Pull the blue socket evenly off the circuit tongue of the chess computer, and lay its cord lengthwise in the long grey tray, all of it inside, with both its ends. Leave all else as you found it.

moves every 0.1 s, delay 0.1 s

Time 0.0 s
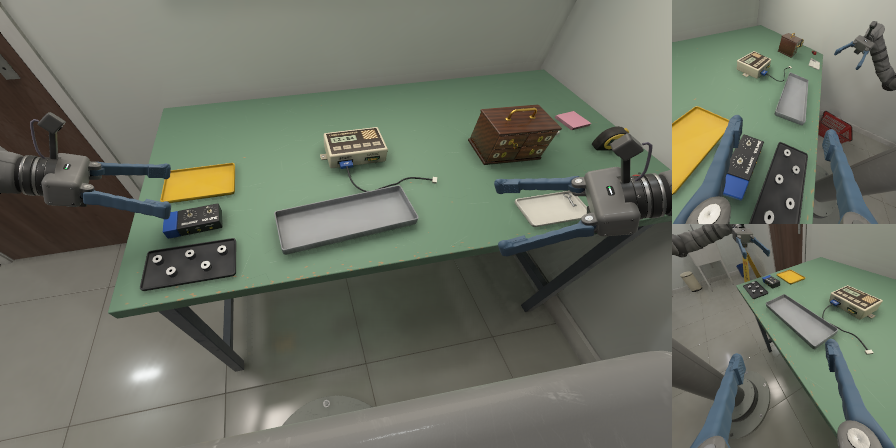C553 R572604333418552524526496597124e626613246 L419606350585546527538483409124e360589251

hold
R497501503500501500500
R493501507499504499492
R485503515497507498500
R477504523496511496490
R470506531495515495500
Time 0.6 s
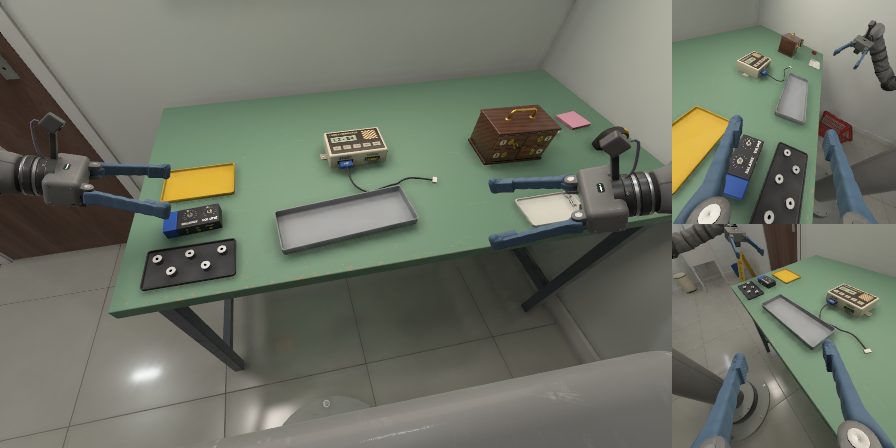C553 R568605337421555527532499595109e624614249 L419606350585546527538483409124e360589251

R465507537494518495493e485511531
R462508540493520495500e483511537
R460508542493521494492e482508542
R459508542493522494500e483504546
R459508542494522494493e481500550
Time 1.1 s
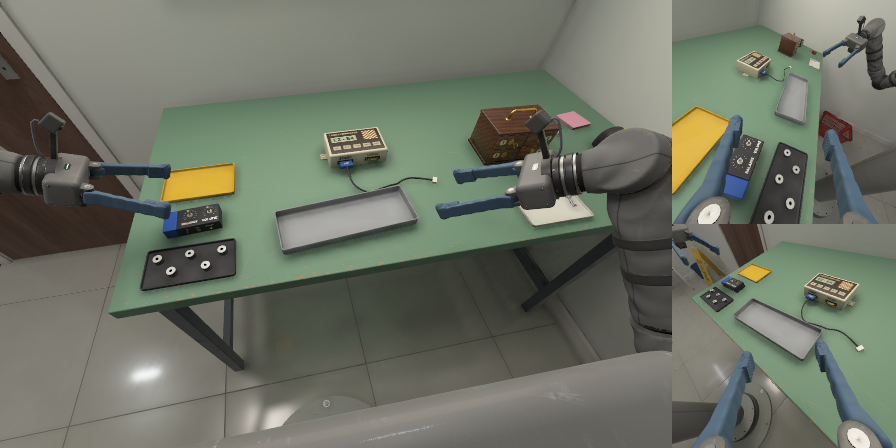C553 R552608353435564541557504582095e618617265 L419606350585546527538483409124e360589251

R460507542494522494500e485492553
R460507542494521494493e491480558
R460507542493521494500e494470562
R460508542493521494493e490465564
R461509541493521494500e487458566
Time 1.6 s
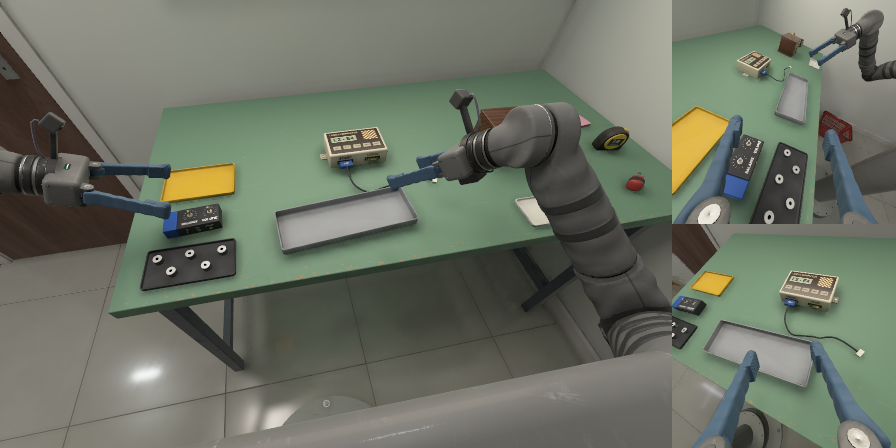C553 R534612371456574550579506561075e613609290 L419606350585546527538483409124e360589251

R461509540494521494500e486447567
R462509539494521494493e481437567
R464509540494521494500e471436565
R465514542494520494494e460445557
R467522543494519494500e451459547
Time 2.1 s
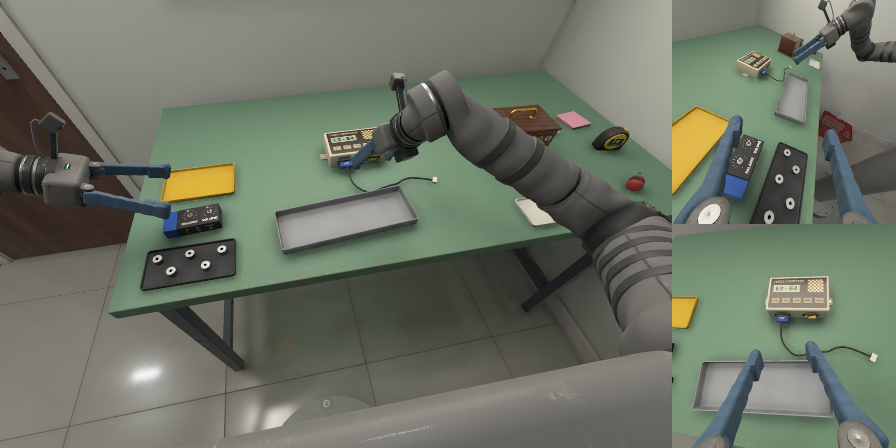C553 R517616388478582552594503534062e603586318 L419606350585546527538483409124e360589251

R472531539495516495500e452474535
R479537534497511497500e461485523
R487537526498506499500e475492513
R493531518e486494507
R497521510500501500500e494496504
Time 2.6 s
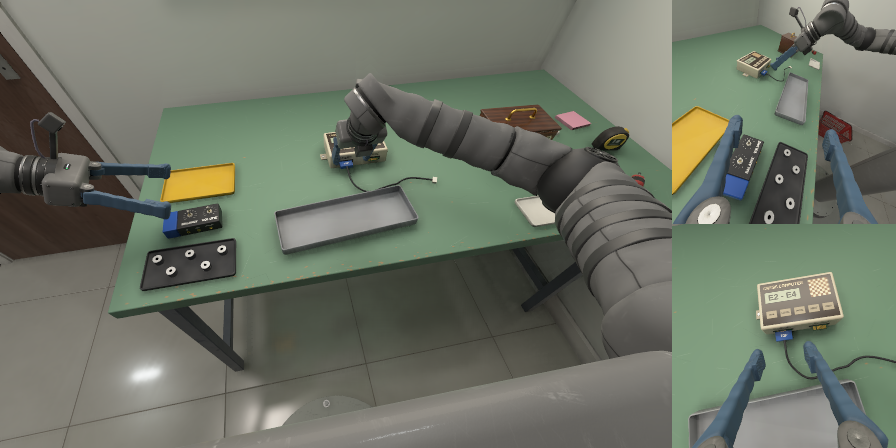C553 R509630402490586550598500519062e588578328 L419606350585546527538483409124e360589251

R499512505e498498502
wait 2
R500500500
hold
R500501500500500500496
R500505503e499498501
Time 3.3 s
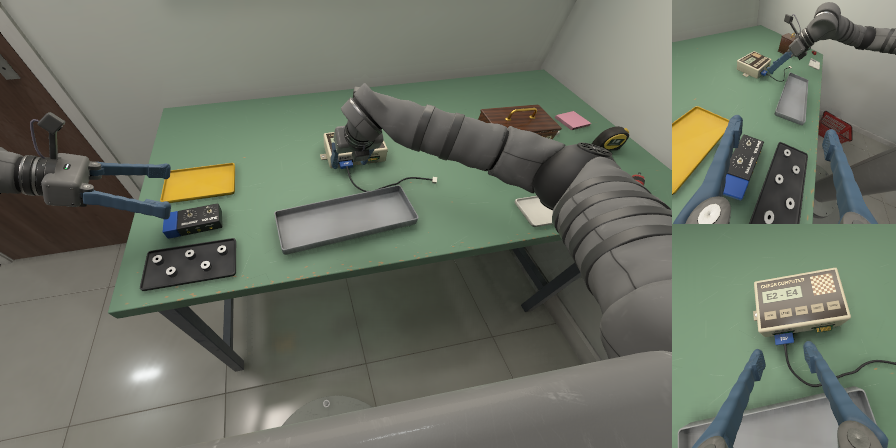C553 R508633403491586550598500519062e587577329 L419606350585546527538483409124e360589251

R499512507500500500491e497495502
R499520511e494495504
R499525514e491497504
R499524514e491497504
R499520512e491496504
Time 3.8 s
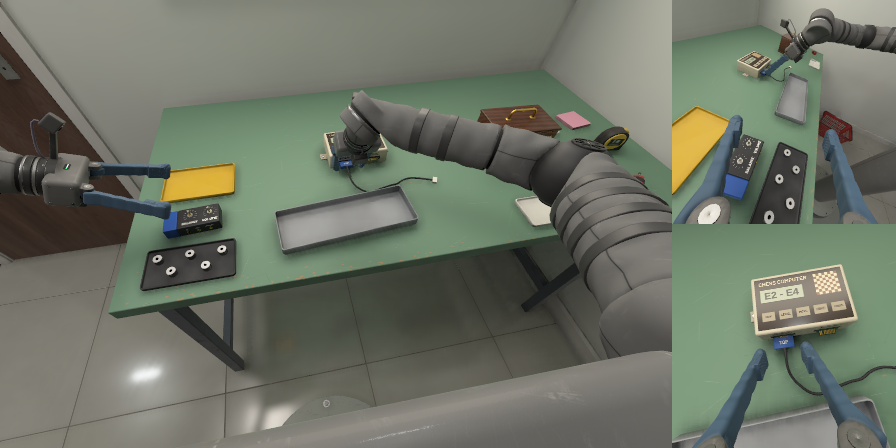C553 R508640406491586550598500519053e584576330 L419606350585546527538483409124e360589251

R498515510e492498503
R499511508
R499507505
hold
hold
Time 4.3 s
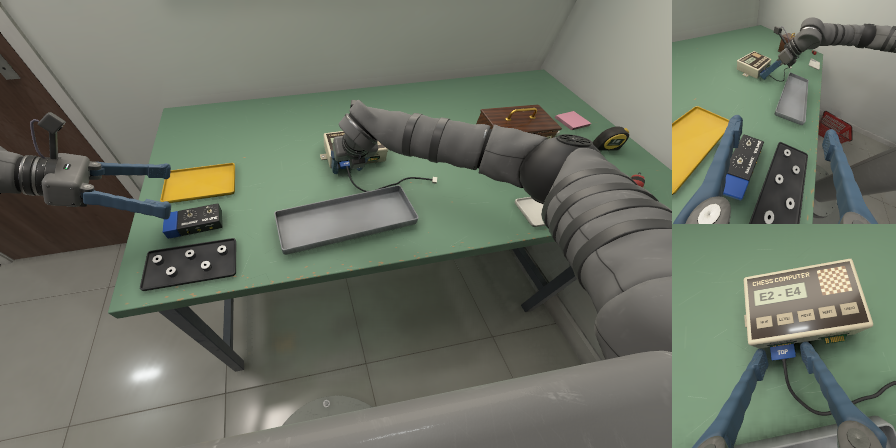C553 R508645410491586550598500519053e582576331 L419606350585546527538483409124e360589251

R500500500500500500462
hold
hold
hold
hold
hold
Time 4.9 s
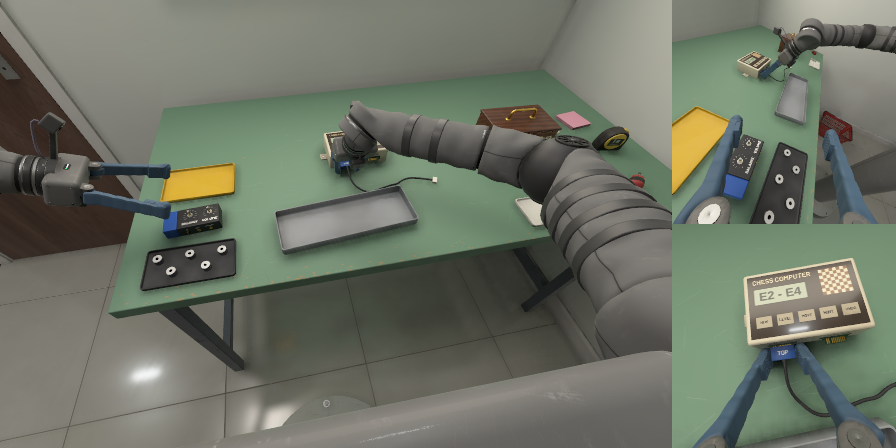C553 R507645410491586550598500519035e582576331 L419606350585546527538483409124e360589251

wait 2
R500500499
R501500498
R501500496
R501500495
R501500494
R501500493
R502500490
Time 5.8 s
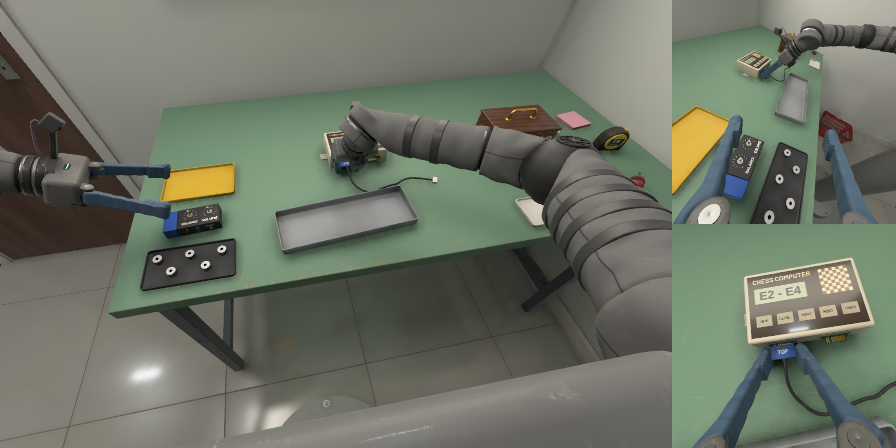C553 R508645409490586551598500519035e582576330 L419606350585546527538483409124e360589250

R503501488
R503501484
R503501482
R503501486
hold
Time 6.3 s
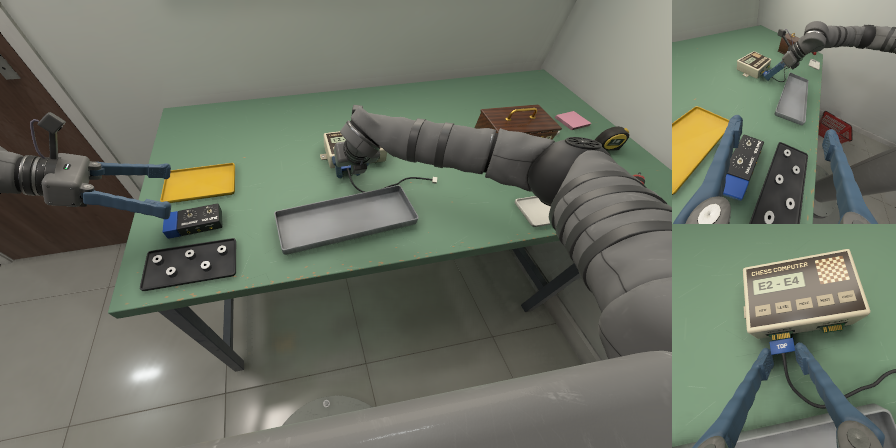C553 R509645404490586551598500519035e586576329 L419606350585546527538483409124e360589251

hold
hold
hold
R500493500500499500500
R502486500
R504473499500498500500
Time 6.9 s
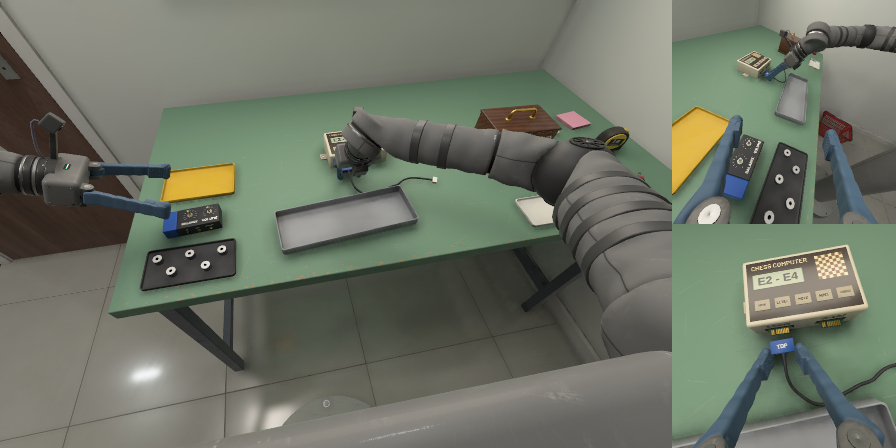C553 R509643404490586550598500519035e587575329 L419606350585546527538483409124e360589251

R506463499499497500500
R508451499499495500500
R510442499498494500500
R512437499498494500500
R514435499498494499500
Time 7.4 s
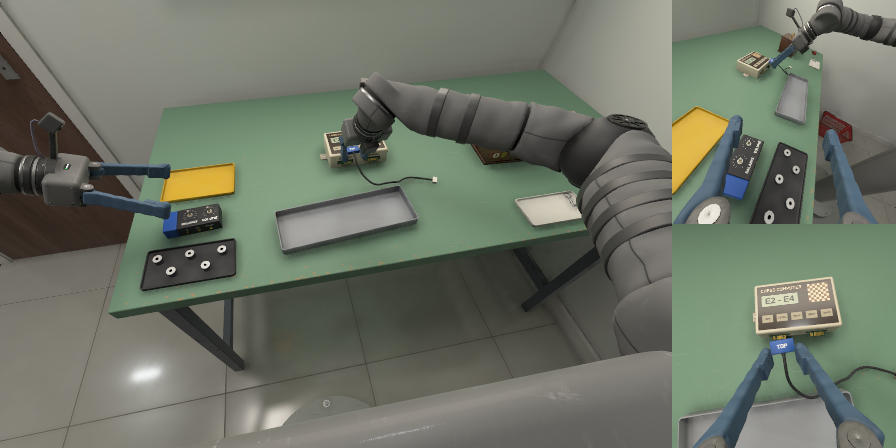C553 R513623403487586549597500526035e593564330 L419606350585545527538483409124e360589251

R517435498498493499500
R521436498498493499500
R525438497498492500500
R528439497498491500500
R531442496498490499500
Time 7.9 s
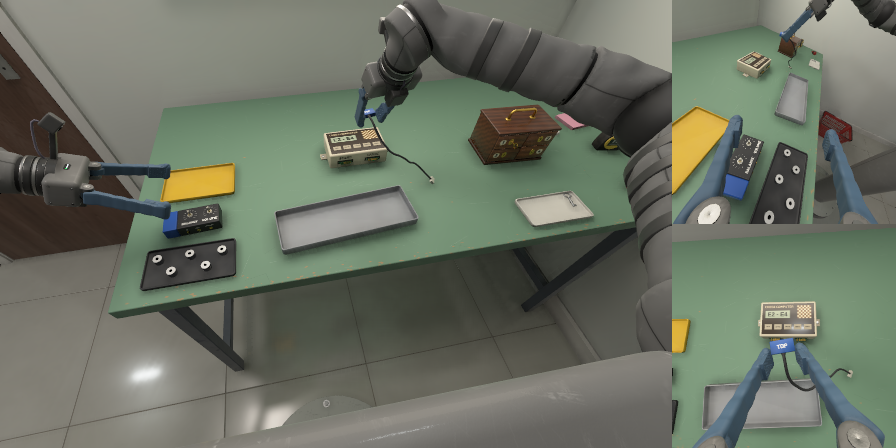C553 R522596403482587545593500536035e602550327 L419606350585545527538483409124e360589251

R531444495498489499500
R520446491498488499500
R505449488499488500500
R490462483499491500500
R481476479500494500500
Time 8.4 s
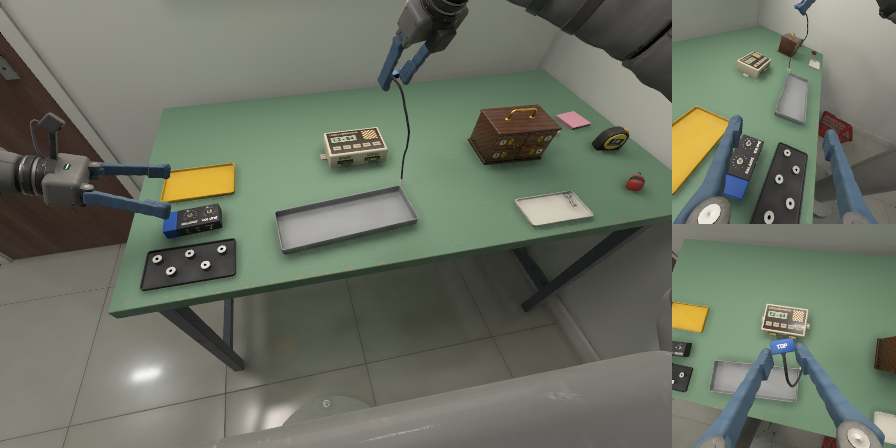C553 R528574398476588540586500551035e607539323 L419606350585546527538483409124e360589251

R477489477500496500500
R477497477
R477500478
R477502478500499500500
R476502477500498500500
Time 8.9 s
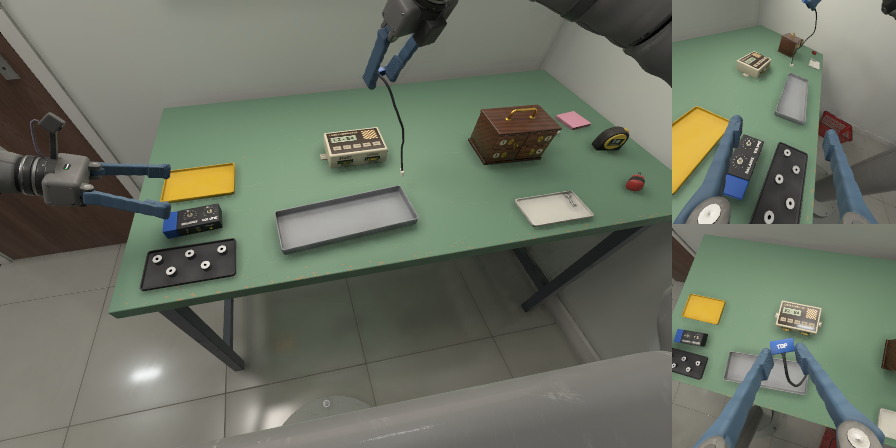C553 R519572389475588540584500554035e605537324 L419606350585546527538483409124e360589251

R476502477
R476502477
R477501478499499500500
R480501480
R484501485
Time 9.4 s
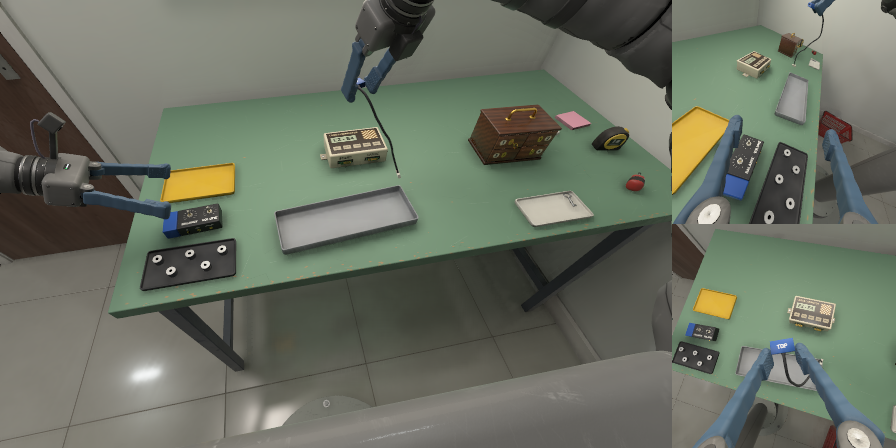C553 R509572379474588539583500556035e601536326 L419606350585546527538483409124e360589251

R490501490
hold
hold
hold
hold
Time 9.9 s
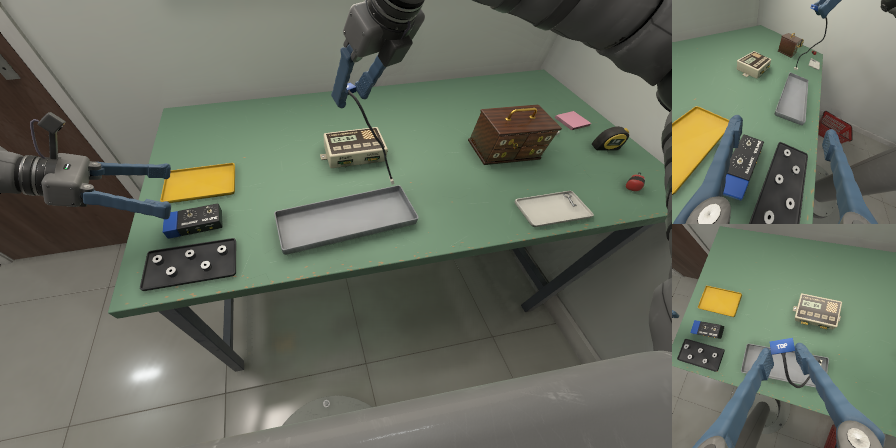C553 R506572377474589538583500556035e600536326 L419606350585546527538483409124e360589251

hold
hold
hold
hold
hold
